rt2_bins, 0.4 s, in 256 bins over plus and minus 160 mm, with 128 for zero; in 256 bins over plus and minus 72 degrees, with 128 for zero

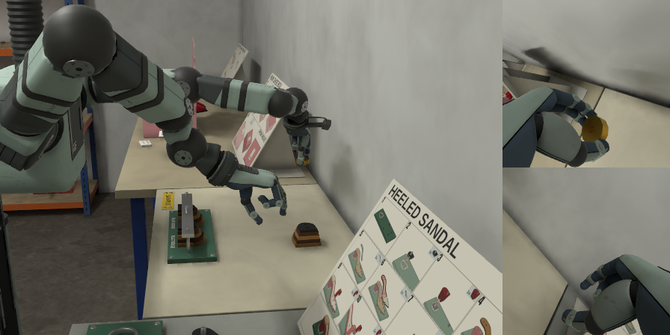R 510 -230 161, 33 -2 -95, 95 1 33, 20, tips 13 17 104, 13 62 105, 5 36 62, -9 34 56. L 674 239 117, 1 -1 -100, -35 -94 1, 25, tips 13 -19 104, 21 -58 105, 6 -57 105, -9 -36 47. Base. Camera 355 -1153 553, 12 94 -31, 99 -13 1

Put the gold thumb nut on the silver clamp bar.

0 127 126 128 128 128 128 192 128 128 128 128 128 128 128 128 128 128 128 128 126 126 129 128 128 128 221 128 128 128 128 128 128 128 128 128 128 128 128 78 62 128
